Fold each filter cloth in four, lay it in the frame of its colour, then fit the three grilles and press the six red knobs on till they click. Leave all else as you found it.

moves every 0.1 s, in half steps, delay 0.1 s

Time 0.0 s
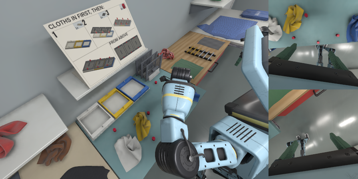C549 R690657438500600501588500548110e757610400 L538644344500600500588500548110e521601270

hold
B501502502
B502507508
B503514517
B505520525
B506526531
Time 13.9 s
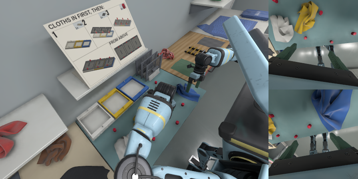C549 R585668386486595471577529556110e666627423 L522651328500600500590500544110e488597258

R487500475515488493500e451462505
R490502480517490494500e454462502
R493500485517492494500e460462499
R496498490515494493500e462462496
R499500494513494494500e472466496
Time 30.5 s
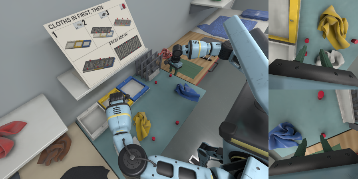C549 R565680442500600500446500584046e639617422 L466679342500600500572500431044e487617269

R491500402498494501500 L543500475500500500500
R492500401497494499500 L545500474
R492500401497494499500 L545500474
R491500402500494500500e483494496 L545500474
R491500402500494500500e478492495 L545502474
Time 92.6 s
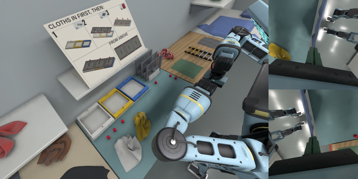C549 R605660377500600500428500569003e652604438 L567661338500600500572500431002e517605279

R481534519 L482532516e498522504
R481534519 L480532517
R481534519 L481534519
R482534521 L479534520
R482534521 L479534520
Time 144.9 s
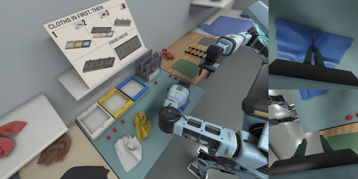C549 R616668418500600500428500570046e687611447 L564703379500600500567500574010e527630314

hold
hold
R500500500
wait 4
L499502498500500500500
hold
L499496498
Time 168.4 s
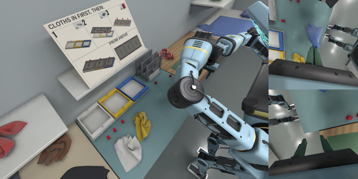C549 R616668418500600500428500570046e687612447 L570630384500600500572500430002e536585317

L473548468
L474548469
L474548469
L474548469
L473548468e477520463
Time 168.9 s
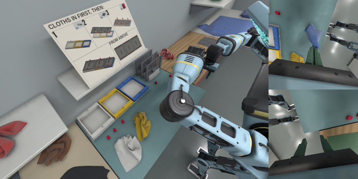C549 R616668418500600500428500570046e687612447 L562643376500600500572500430002e527593308

L475548468
L475546468
L473548468
L471548469
L473546468
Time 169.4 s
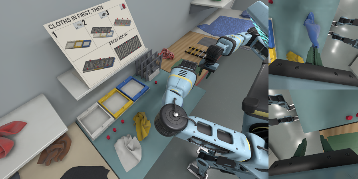C549 R616668418500600500428500570046e687611447 L554658366500600500572500430002e520602296

L473544468
L473544468e488518462
L472546466
L472544466
L472544466
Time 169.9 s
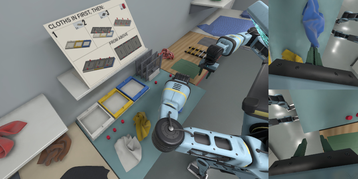C549 R616668418500600500428500570046e687611447 L547670357499600500572500430002e517608286

L470544467
L472544466
L470544467
L469542465
L471540464499500498500
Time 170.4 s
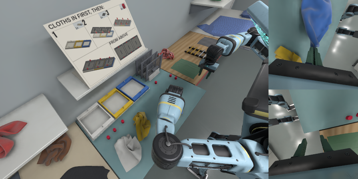C549 R616668418500600500428500570046e687611447 L538682348499600500572501430002e516615275

L470536462e500510458
L466532460
L467528459
L471526461
L477520470
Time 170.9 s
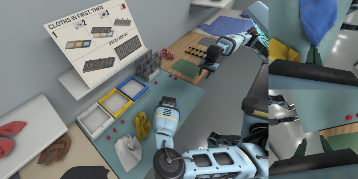C549 R616668418500600500428500570046e687612447 L529691337500600500571500430002e516618263

L482514478
L488508489
L495504496
L499500498
hold
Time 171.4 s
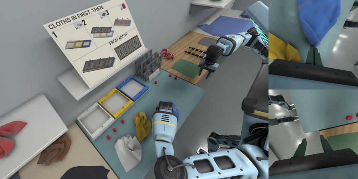C549 R616668418500600500428500570046e687612447 L527693334500600499571500430002e517619260

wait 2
R499500498
R495500496
R484502486
R472504475500500500504
R458506460e440494495
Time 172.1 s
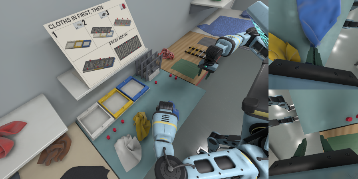C549 R612669415500600500428500570050e683612447 L527693334499600499571500430002e517619259

R447508448500500500504e426494492
R440508441e416498486
R436510439500500500503e410502481
R436510439e411504475
R435510437500500500504e413502470
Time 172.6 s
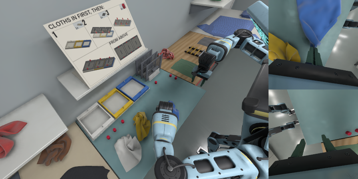C549 R598671401501600500428500570057e665611444 L527693334500600499571500430002e517619259

R435510437
R435510437499500503504
R434508440499500503500
R436510439500500500503
R439508439e431502449
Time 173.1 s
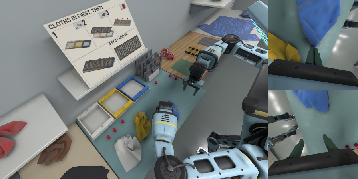C549 R578674382501600500429501570068e638613431 L527693334499600499571500430002e517619259

R442508444
R455506458
R468506468
R482502483
R491502494499498503503
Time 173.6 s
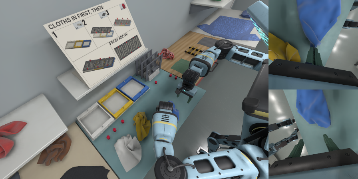C549 R567675372501600500428501570068e626614421 L527693334499600499571500430002e517619259

R497500499
R500500500500500500500
hold
hold
hold
hold
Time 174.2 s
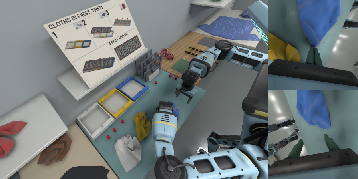C549 R567676371500600500428500569071e626615421 L527693334500600499571500430002e517619259

R501500502 L500498500
R505500504500500500497 L503494501
R512498511 L508484502
R523498521500500500497 L513472501
R537498533 L522454501500498500500
R548496543e547490541 L530442503
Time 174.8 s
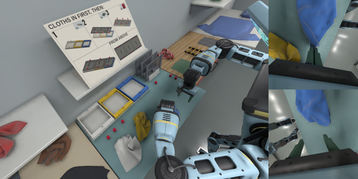C549 R571675375500600500428500569068e629614424 L529688334499600500572500430002e517618259

R554496549e555488543 L534434505e499468506
R555496551500500500496 L535430504
R556496552 L535428504
R557496554 L535430504
R556496552 L535430504
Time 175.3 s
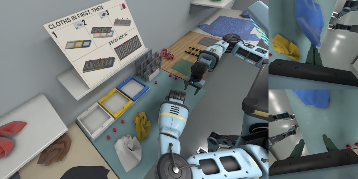C549 R586674389499600500428500569064e644613435 L538669335500600500572500431002e517610260

R553496547500500500497 L537430503
R543496539e553494521 L539432502e502460515
R533498531e542492514 L540436501
R522498520 L541442498
R511500510 L544446499
